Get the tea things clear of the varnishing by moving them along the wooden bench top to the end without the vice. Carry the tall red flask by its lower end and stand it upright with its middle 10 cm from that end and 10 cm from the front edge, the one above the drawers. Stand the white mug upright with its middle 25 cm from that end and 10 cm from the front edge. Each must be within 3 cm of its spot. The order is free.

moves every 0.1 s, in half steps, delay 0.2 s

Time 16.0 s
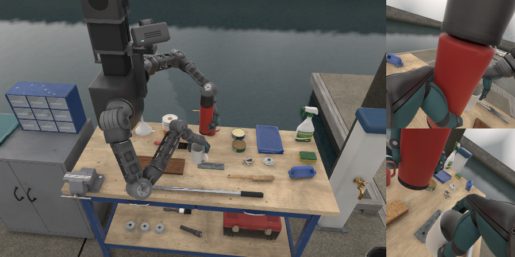C539 R514770532500600506600500506070t515504624i522588625m504589625r488584622e444757457 L525752566444567451434500575062t515492624i521416625m503412625r487412621e494705680

Rt502547490i498469495 B564508441
B560510444
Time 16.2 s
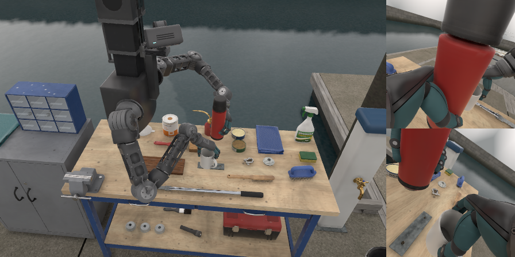C539 R523770525500600506600500499070t515504624i522588625m504589625r488584622e446757456 L537752558441567455439500579062t515492624i521416625m503412625r487412621e507705675

B556512446
B551513449
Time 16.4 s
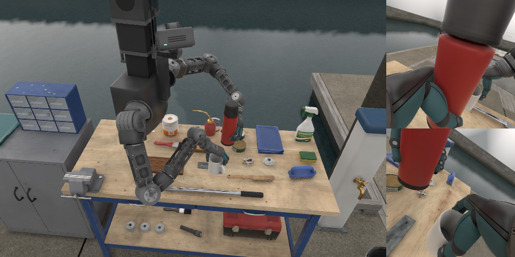C539 R536770513501600506599500488070t515504624i522588625m504589625r488584622e453757452 L554752544436567462448500586062t515492624i521416625m503412625r487412621e542705662

B546514453
B542514457
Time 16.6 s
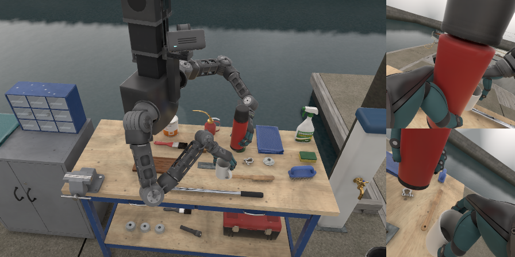C539 R542770507501600506598500482070t515504624i522588625m504589625r488584622e455757452 L562752537434567466454500589062t515492624i521416625m503412625r487412621e552705658

B537514461
B532513465
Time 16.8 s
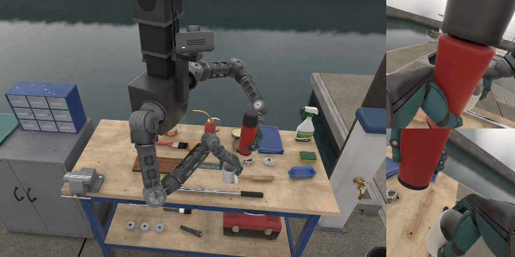C539 R549769500502600506597500475070t515504624i522588625m504589625r488584622e458757451 L571752529432567470460500592062t515492624i521416625m503412625r487412621e570705650

B525511470
B512506474
